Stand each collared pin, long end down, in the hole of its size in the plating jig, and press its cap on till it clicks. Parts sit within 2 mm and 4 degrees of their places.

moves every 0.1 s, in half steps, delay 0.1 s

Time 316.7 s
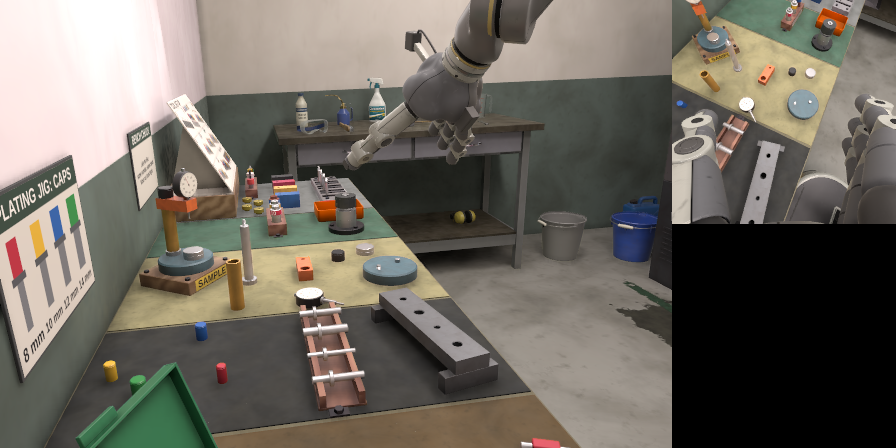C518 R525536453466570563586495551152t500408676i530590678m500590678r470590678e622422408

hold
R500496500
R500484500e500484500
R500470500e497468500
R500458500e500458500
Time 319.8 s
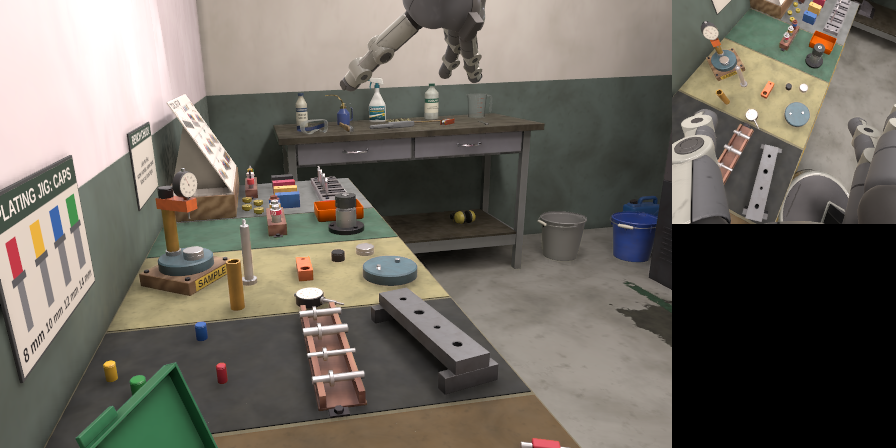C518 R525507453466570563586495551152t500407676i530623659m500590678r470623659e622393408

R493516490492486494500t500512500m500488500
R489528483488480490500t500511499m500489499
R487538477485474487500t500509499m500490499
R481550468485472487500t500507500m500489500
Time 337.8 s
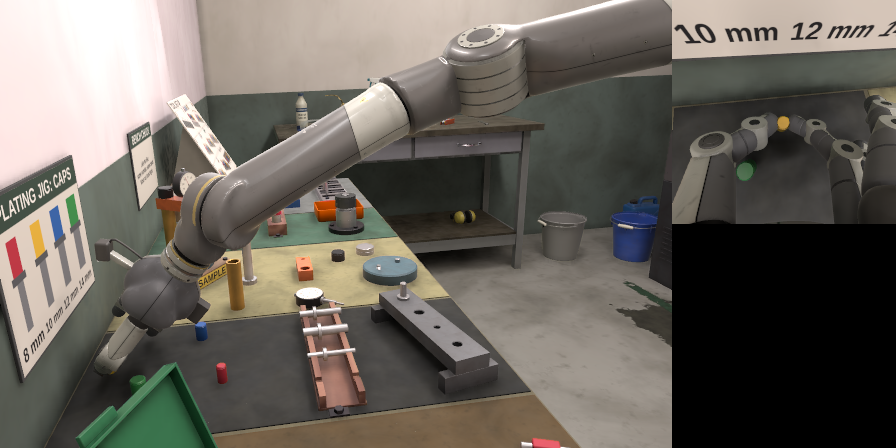C518 R417597411434575506502494600009t500482675i530599675m500514677r470601674e550507430

R559466519e520446583
R573468522i500498501r500498501e527430582
R586472524499498499500e530420579
R597478530500496497500
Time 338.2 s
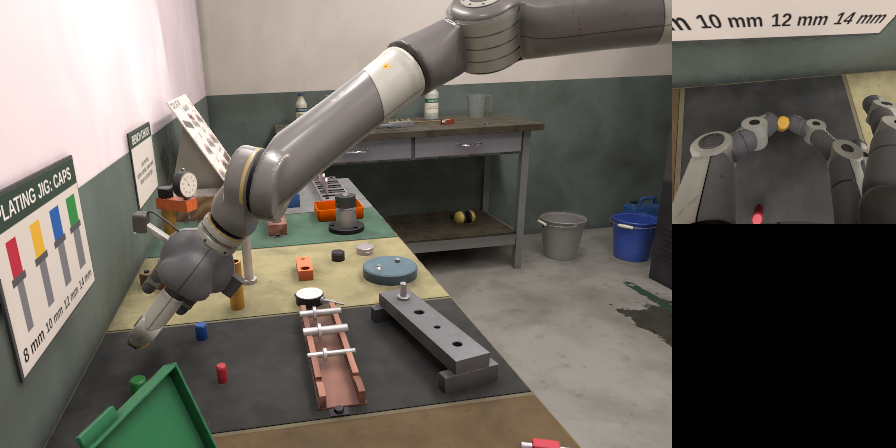C518 R431589415434575507503494600009t500482675i530597675m500514677r470598675e554493447

R599480530500494497500e554448584
R601482532499492499500e559462584
R599484530499492499500e564462577
R598484532500490500500e567464572
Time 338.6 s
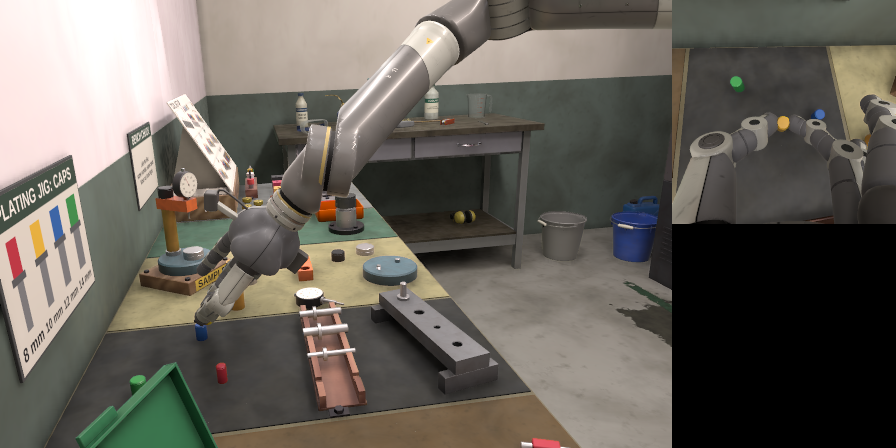C518 R453585422434575504499494600009t500482675i530596676m500514677r470598675e565481466

R599488530500490497500e569474567
R599486530499488499500
R599490530499486499500
R599492530499486499500e583474554
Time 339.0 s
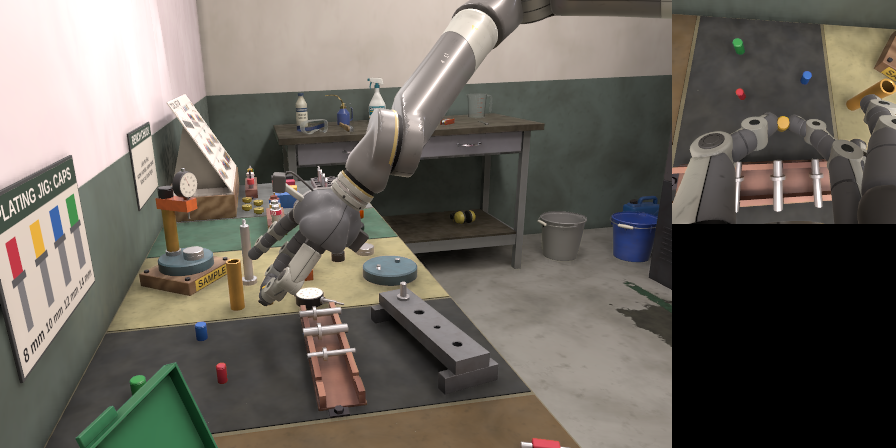C518 R475582429434575498490494599009t500482675i530596676m500514677r470598675e581475481

R599490530500484500500e587478550
R601490532500482500500e595472546
R599492533499478499500e595466537
R598494532499474499500e592462529
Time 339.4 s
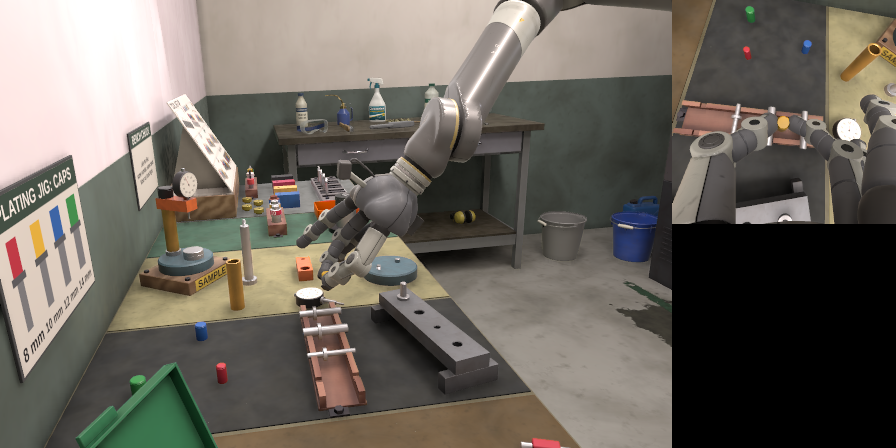C518 R495580435434575492480494598009t500482675i530595676m500513677r470598675e600469493

R598496532500472500500e590456520
R590500531500470500500e573454508
R577502527499466499500e557452499
R556504522499468499500e533460494
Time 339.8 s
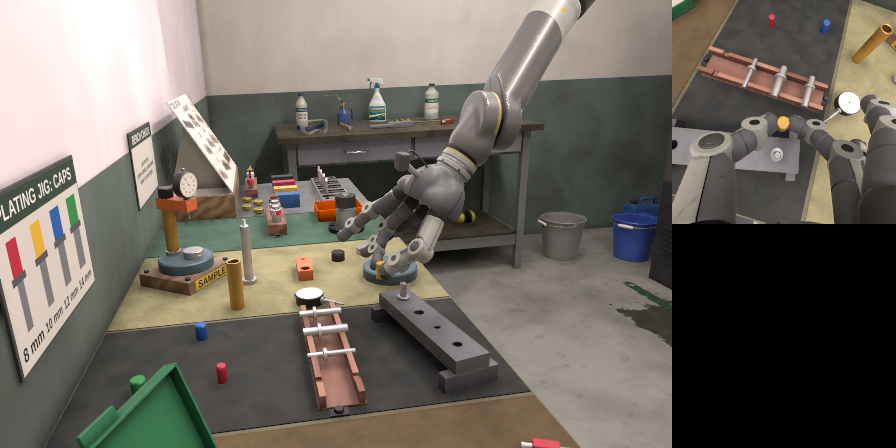C518 R518579442438575476457493590009t500482675i530595676m500513677r470598675e620461498

R536506515499474499500e509472492
R520506509500484497500
hold
hold
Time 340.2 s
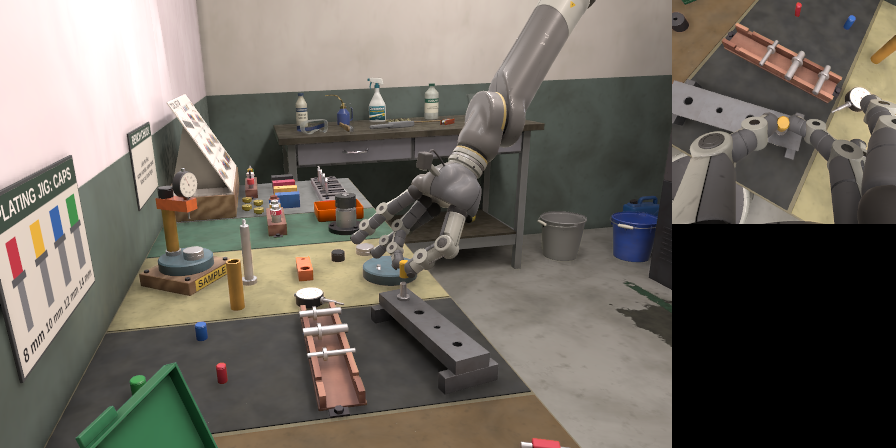C518 R526580445444575466443494582009t500482675i530595676m500513677r470598675e625454497

R500500500500500500500
hold
R499504501
R497508500
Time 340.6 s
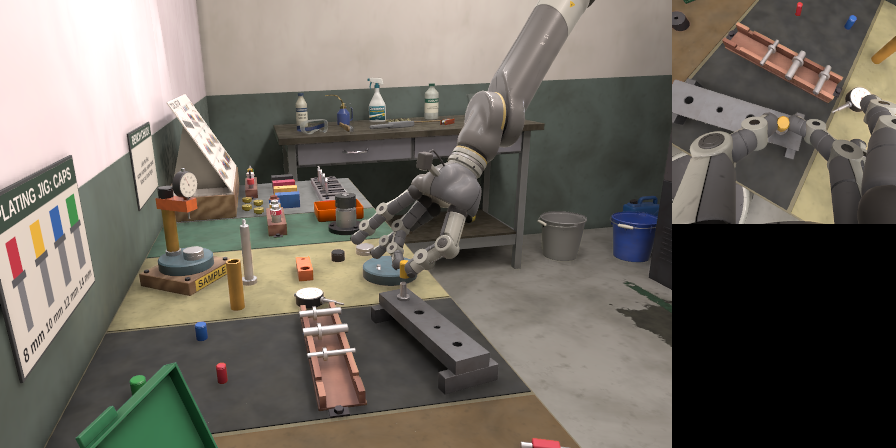C518 R526580445444575466443494582009t500482675i530595676m500513677r470598675e624454497

R497510500
R499510501
R499510501
R500510500
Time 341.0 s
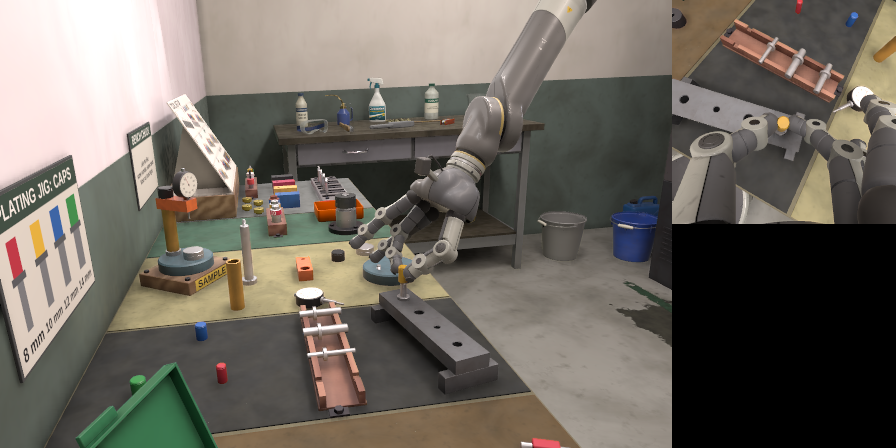C518 R525582445444575466443494582009t500482675i530595676m500513677r470598675e624456497

R501510499
R500510500
R500510500
R500510500
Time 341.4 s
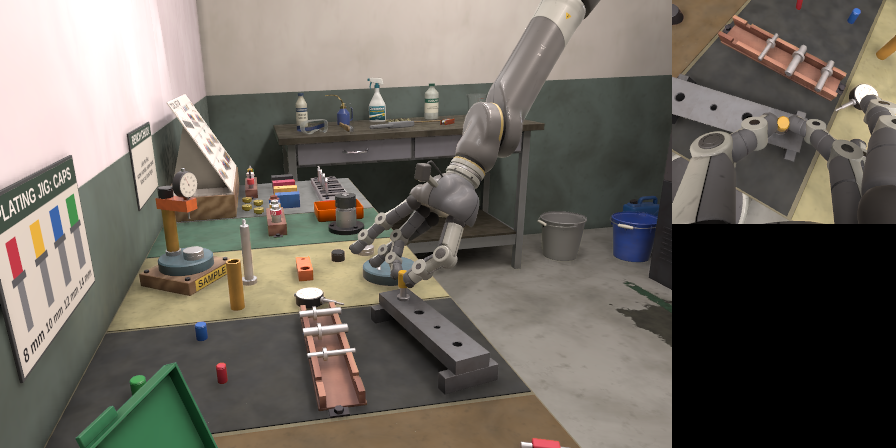C518 R525585445444575466443494582009t500482675i530595676m500513677r470598675e623459498

R500510500
R499510499
R499510499
R500510500
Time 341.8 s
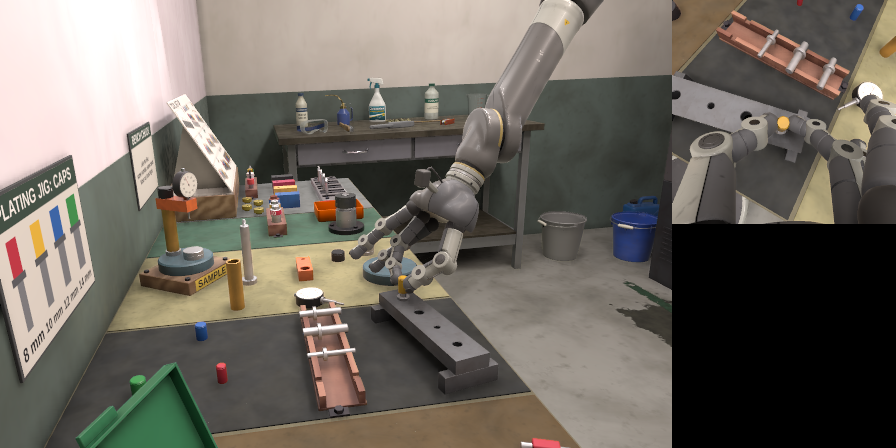C518 R525587445444575466443494582009t500482675i530595676m500513677r470598675e623461499

R500510500
R500510500
R501510499
R501514499
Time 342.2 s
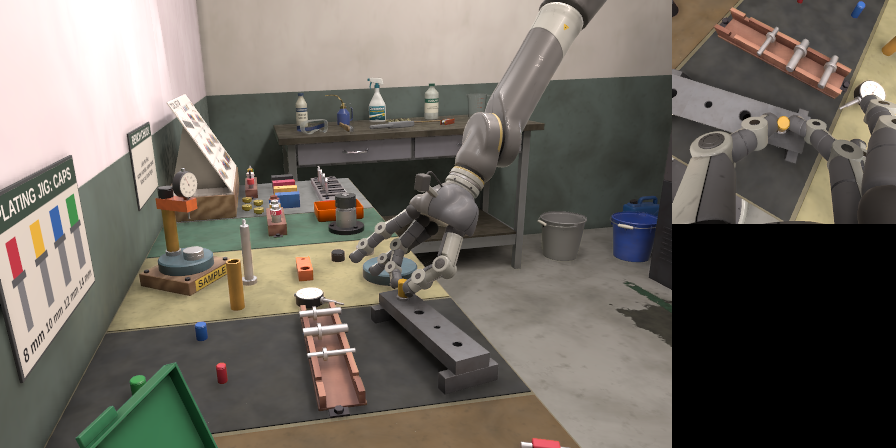C518 R525589445443575466443494582008t500482675i530595676m500514677r470598675e623463499

R500516500
R500500500
hold
hold
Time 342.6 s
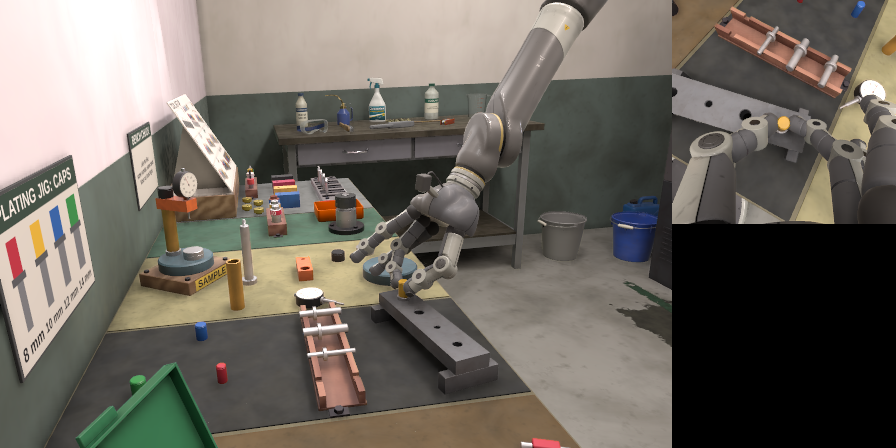C518 R525589445443575467443494582008t500482674i530595676m500514677r470598675e623463499

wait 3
R500500500t500513495m500478490r500499500
Rt500501500m500498500r500499500
Rt500499500m500501500r500501500
Rt500498500m500502500r500501500
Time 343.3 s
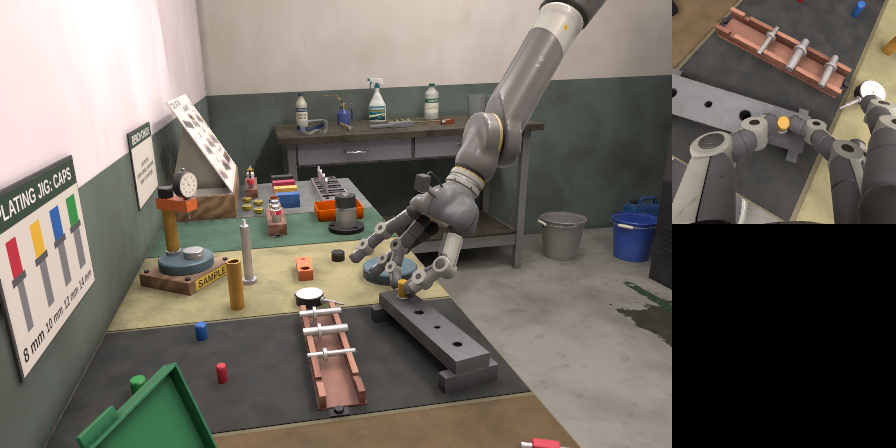C518 R525589445444575466443494582010t500481675i530595676m500514678r470597676e623463499

Rt500497499m500503499
Rt500494500i500507497m500507500r500506497
R500500500t500496500i500516491m500505500r500514492
R500488500t500492501i500520488m500509501r500519488
